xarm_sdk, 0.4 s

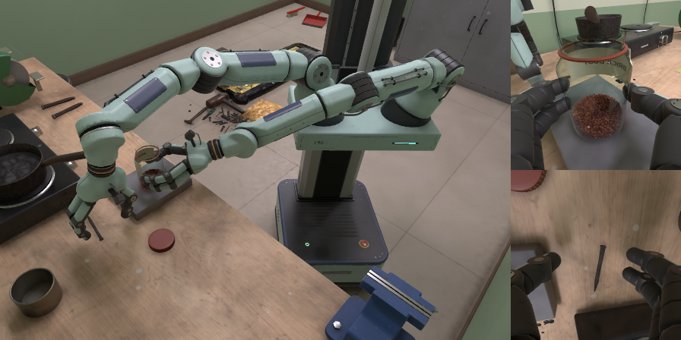R 576 -811 57, 5 -19 -98, 65 -74 18, 89, tips 0 -60 176, 15 51 178, -15 50 178. L 409 -711 81, 17 -95 -26, -98 -18 0, 70, tips 0 48 176, 15 -44 178, -15 -46 178. Camera 1214 -473 835, -73 5 -68, 4 100 4
right.set_servo_cartesian([576.3, -810.7, 56.6, 169.6, 4.7, 40.1])
right.set_gripper_position(495)
right.move_thumb(0.0, -60.4, 176.4)
right.move_index(15.2, 51.4, 178.2)
right.move_middle(-15.2, 50.3, 177.8)
left.set_servo_cartesian([408.9, -711.1, 80.8, -179.6, -75.0, -80.3])
left.set_gripper_position(392)
left.move_thumb(0.0, 47.9, 176.3)
left.move_index(15.2, -44.2, 178.1)
left.move_middle(-15.2, -45.6, 178.0)

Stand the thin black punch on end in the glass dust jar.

right.set_servo_cartesian([573.2, -823.0, 53.2, 168.7, 4.4, 35.5])
right.set_gripper_position(335)
right.move_thumb(0.0, -46.3, 174.4)
right.move_index(15.2, 33.3, 160.3)
right.move_middle(-15.2, 37.1, 165.1)
left.set_servo_cartesian([408.8, -711.0, 81.3, -179.5, -75.0, -80.4])
left.set_gripper_position(312)
left.move_thumb(0.0, 22.2, 171.2)
left.move_index(15.2, -24.9, 175.3)
left.move_middle(-15.2, -25.8, 174.9)
